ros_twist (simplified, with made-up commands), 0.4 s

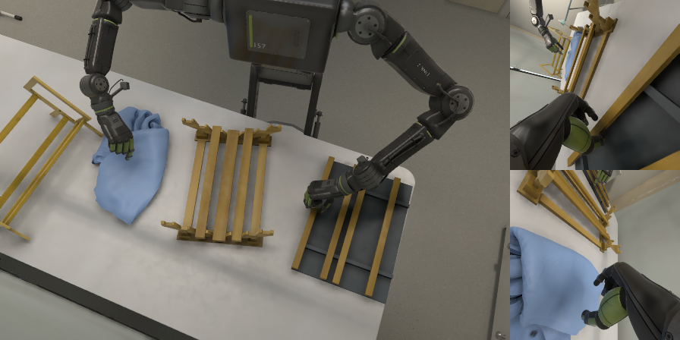R 354 -452 851, 39 -19 -90, 44 90 0, 34, tips 15 13 125, 15 80 125, 6 43 75, -10 40 67, -21 39 60. L 388 191 786, 42 -9 -90, 15 99 -3, 15, tips 15 -26 124, 15 -68 125, 6 -44 74, -10 -40 66, -21 -39 59. Base. Camera 889 120 2009, -43 -10 -90, -21 98 -1

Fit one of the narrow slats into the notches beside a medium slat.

right_twist: {linear: {x: 0.000, y: 0.000, z: 0.000}, angular: {x: 0.00, y: 0.00, z: 0.00}}
right_gripper: {position: 0.033}
right_thumb: {thumb_x: 0.000, thumb_y: 0.000, thumb_z: 0.000}
right_index: {index_x: 0.000, index_y: 0.000, index_z: 0.000}
right_middle: {middle_x: 0.000, middle_y: 0.000, middle_z: 0.000}
right_ring: {ring_x: 0.000, ring_y: 0.000, ring_z: 0.000}
right_little: {little_x: 0.000, little_y: 0.000, little_z: 0.000}
left_twist: {linear: {x: -0.001, y: 0.000, z: -0.004}, angular: {x: 0.00, y: 0.00, z: 0.00}}
left_gripper: {position: 0.008}
left_thumb: {thumb_x: 0.003, thumb_y: -0.016, thumb_z: 0.001}
left_index: {index_x: 0.002, index_y: 0.010, index_z: 0.001}
left_middle: {middle_x: 0.000, middle_y: 0.000, middle_z: 0.000}
left_ring: {ring_x: 0.000, ring_y: 0.000, ring_z: 0.000}
left_little: {little_x: 0.000, little_y: 0.000, little_z: 0.000}
cmd_vel: {linear: {x: 0.000, y: 0.000}, angular: {z: 0.000}}
